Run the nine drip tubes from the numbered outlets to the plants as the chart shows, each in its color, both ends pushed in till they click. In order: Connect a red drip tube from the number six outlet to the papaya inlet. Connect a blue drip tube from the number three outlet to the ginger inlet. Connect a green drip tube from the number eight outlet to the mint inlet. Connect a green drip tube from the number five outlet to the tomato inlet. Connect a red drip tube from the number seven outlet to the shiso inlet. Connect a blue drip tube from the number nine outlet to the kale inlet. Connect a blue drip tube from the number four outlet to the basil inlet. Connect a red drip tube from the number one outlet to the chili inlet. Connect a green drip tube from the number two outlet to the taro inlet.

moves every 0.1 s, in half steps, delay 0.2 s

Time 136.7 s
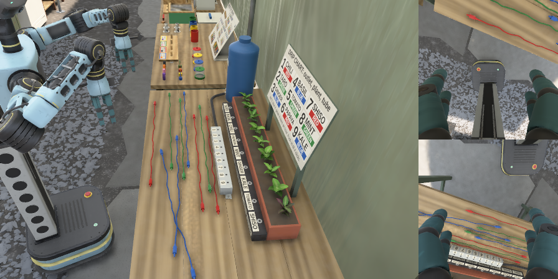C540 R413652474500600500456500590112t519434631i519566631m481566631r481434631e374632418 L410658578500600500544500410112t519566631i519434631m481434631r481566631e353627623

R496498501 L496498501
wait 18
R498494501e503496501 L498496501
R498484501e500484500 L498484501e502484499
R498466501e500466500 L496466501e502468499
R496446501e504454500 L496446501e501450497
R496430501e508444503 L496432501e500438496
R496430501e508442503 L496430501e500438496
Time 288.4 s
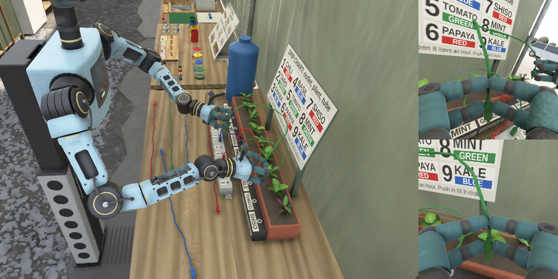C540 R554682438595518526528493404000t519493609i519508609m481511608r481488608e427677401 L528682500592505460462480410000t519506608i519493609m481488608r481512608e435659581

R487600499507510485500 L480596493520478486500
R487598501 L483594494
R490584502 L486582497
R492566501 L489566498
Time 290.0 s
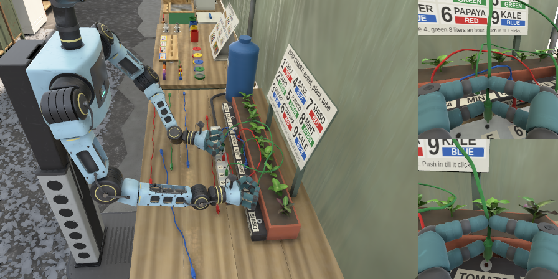C540 R552706436598502519519496402000t519493609i519508609m481511608r481488608e425682417 L524706499598500479479501402000t519506608i519493609m481488608r481512608e432670566

R498498501
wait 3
R498502501498500501500 L496504501
R496506501499500503500 L494508502
R496508501 L494510502
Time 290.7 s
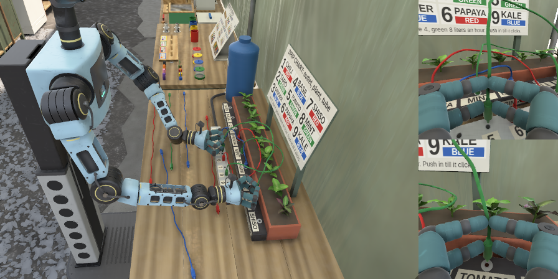C540 R552706437598502519519496402000t519493609i519508609m481511608r481488608e425682417 L524706499598500479479501402000t519506608i519493609m481488608r481512608e432670567

R496508501 L496508501
R498510501 L498508501
R501510502 L500510500
R501512502 L500512500
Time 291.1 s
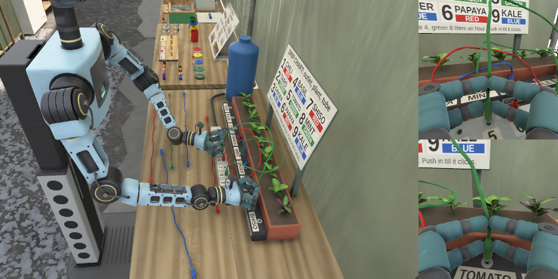C540 R551708437598504519519496402000t519493609i519508609m481511608r481488608e425682417 L524707499598500479479501402000t519506608i519493609m481488608r481512608e432670566

R500510500 L500512500
R498506501
L498506501
R498504501
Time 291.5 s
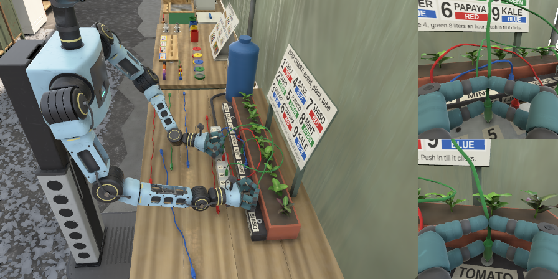C540 R552710437598504519519496402000t519493609i519508609m481511608r481488608e426682418 L524709499598500479479501402000t519506608i519493609m481488608r481512608e432671565

hold
hold
hold
hold
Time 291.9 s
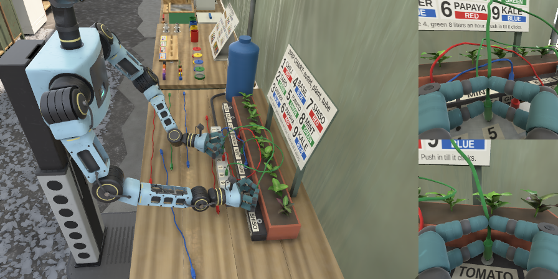C540 R552710437598504519519496402000t519493609i519508609m481511608r481488608e426682418 L524709499598500479479501402000t519506608i519493609m481488608r481512608e432671565

hold
Rt500506495i500490493m500491494r500509494 Lt500494496i500509493m500509494r500491494
R498502501t500510492i500486488m500486489r500514489 L498502501t500491492i500514488m500514489r500486489
R498504501t500511491i500484486m500484487r500516487 L498504501t500489491i500515486m500516487r500484487
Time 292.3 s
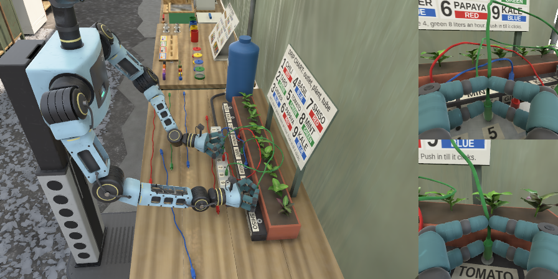C540 R552710437598504519519496402000t519493609i519508608m481511608r481488608e426682418 L524710499598500479479501402000t519506608i519493609m481488608r481512608e432671565

R498506501 L498506501
R498510501 L498510501i500515486
R500514500r500516487 L500514500
R500518500 L500516500
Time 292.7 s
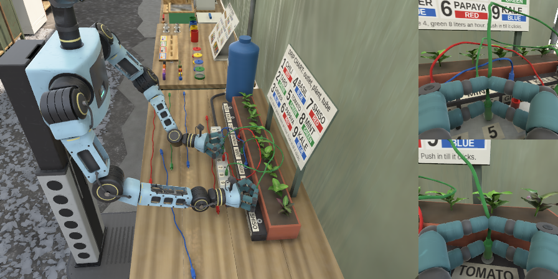C540 R551710437598504519519496402000t519494608i519506607m481511608r481489608e426682418 L524710499598500479479501402000t519506608i519494608m481489608r481511608e432671564

R500520500 L500518500501502502500
L498516501
hold
R497510499
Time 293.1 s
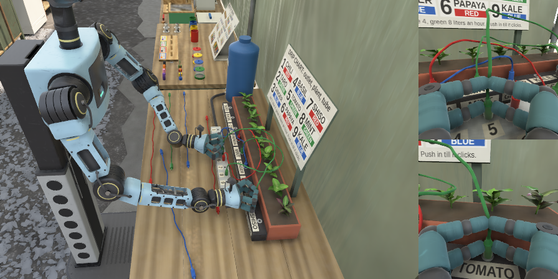C540 R551712437598503519519496402000t519494608i519506607m481511608r481489608e427681419 L524712499598500479479501402000t519506608i519494608m481489608r481511608e432671563

hold
hold
L498508501
R497508499
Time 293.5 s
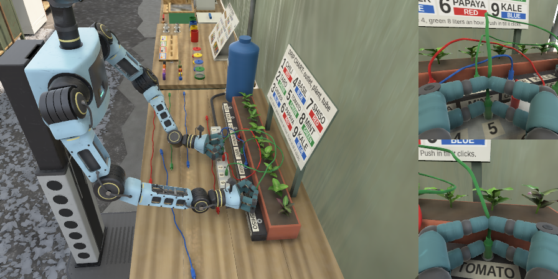C540 R551712437598503519519496402000t519494608i519506607m481511608r481489608e427681419 L524712499598501478478501402000t519506608i519494608m481489608r481511608e432671563

R497502499 L498500501
R497496499 L498496501e504496505
L498494501e504496505
Le505496502
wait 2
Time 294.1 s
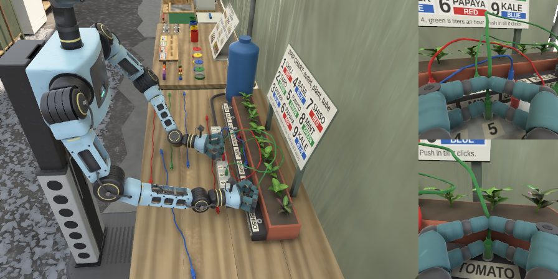C540 R552712437598504519519496402000t519494608i519506607m481511608r481489608e426682418 L524711499598501478478501402000t519506608i519494608m481489608r481511608e433671564

hold
Ri500486488r500515487 Lt500490492
Rt500504496i500492493m500490492r500510492 Lt500496495i500509492m500510492r500490492
Rt500495500i500503499m500500498r500501498 Lt500505499i500497498m500500498r500500498
Rt500490502i500511502m500506501r500494501 Lt500510501i500489501m500494501r500506501
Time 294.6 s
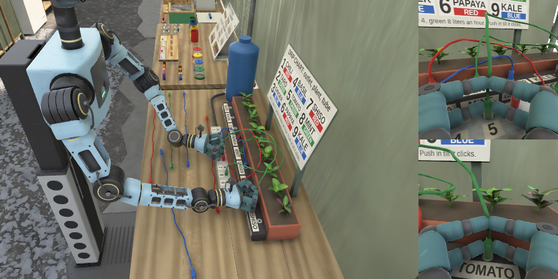C540 R552712437598504519519496402000t519494608i519506607m481511608r481489608e426682418 L524711499598501478478501402000t519506608i519494608m481489608r481511608e433671564

Rt500489502i500512502m500507501r500494501 Lt500512502i500488502m500493501r500506501
Rt500491501i500511502m500507501r500494501 Li500490501m500494501r500506501
Rt500496500i500504500m500503500r500497500 Lt500504501i500496501m500497501r500503501
Ri500501500m500501500r500499500 Lt500501500i500499500r500501500
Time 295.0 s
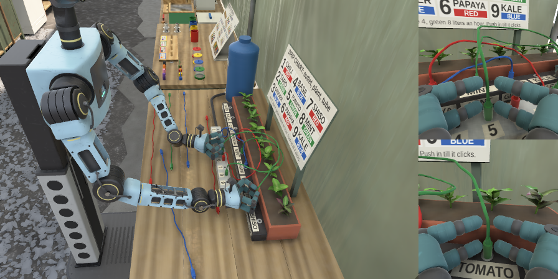C540 R551712437598504519519496402018t519483609i519517609m481517609r481483609e426682418 L524711499598501478478501402018t519517609i519483609m481483609r481517609e433670564

R496498501t500501500i500499500m500499500r500501500 L496500501t500499500
R487494499 L486496503
R475488497 L474490505m500501500
R468472495 L466474506
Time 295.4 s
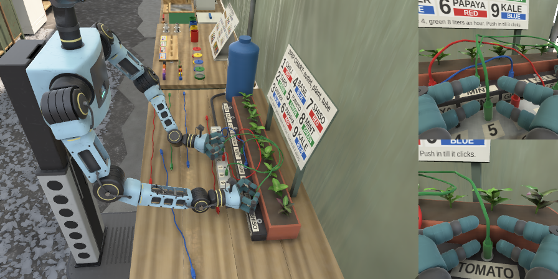C540 R551712437598504519519496402020t519482609i519518609m481518609r481482609e426682418 L524711499598501478478501402020t519518609i519482609m481482609r481518609e433670564

R464458494t500501500i500499500m500499500r500501500 L464458507t500499499i500501499m500501499r500499499
R464450494t500503498i500496498m500497498r500504498 L464450507t500499500i500501500m500501500r500499500
R463448497498500501500t500501500i500499500m500499500r500501500 L465450505500502500500
R461450500491500504500 L465452505502512506500
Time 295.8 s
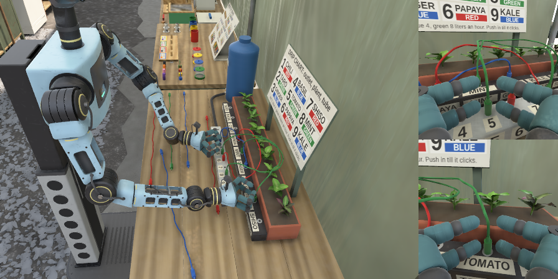C540 R546707436598504519519496402017t519483609i519517609m481517609r481484609e419683416 L519706500598501478478501402018t519517609i519483609m481483609r481517609e430670570

R460452502479500508500 L466454506505526513500e495456572
R458454503469498514500 L468454512510544522500
R459456505462498519500e470492454 L470454516512558527500
R459460505457498523500e481488443 L470458522515568529500
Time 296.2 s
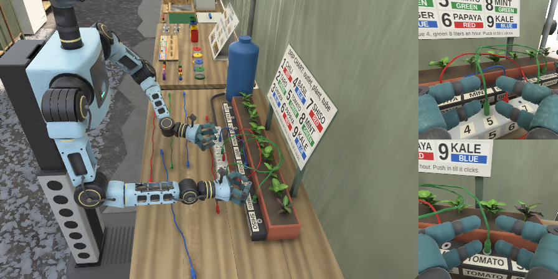C540 R540700436598509518519489402016t519484609i519516609m481516609r481484609e412684413 L514699501595507469469502405017t519516609i519483609m481483609r481517609e428665580

R461464504456498525500e493484441 L471460526517572528500
R465468503459496526500 L476466533519570523500
R467474504461496526500 L480470538520568518500
R470480505463494527500 L483476545521564516500
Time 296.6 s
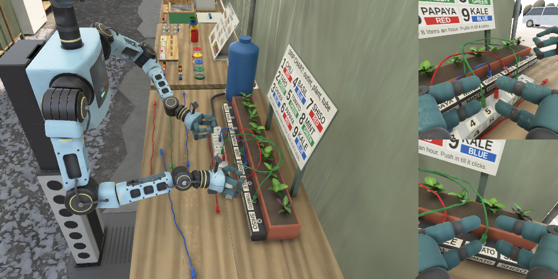C540 R535694436595525515523470408016t519484609i519516609m481516609r481484609e409681404 L509694504576524440437503422017t519516609i519483609m481483609r481517609e428650595

R470486505464494529500 L484484553524562512500
R468490506463490533500 L486490565528562506500
R466496506462488536500 L487494578533564502500e492484512
R464504507461482543500 L489500596539564496500e504474511
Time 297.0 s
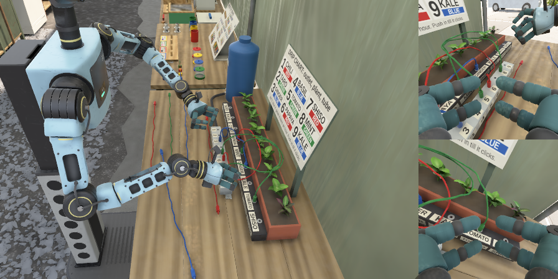C540 R530692437590542511531456416016t519484609i519516609m481516609r481484609e412678397 L507691510551536422415506447017t519516609i519483609m481483609r481517609e423646600

R464512507460476547500 L490506611545562489500e511466511
R464524507462468551500 L490520626552554485500e507466512
R462534508463462555500 L491532636559544482500e499464515
R464546507466456556500 L491544640564530482500e494464517
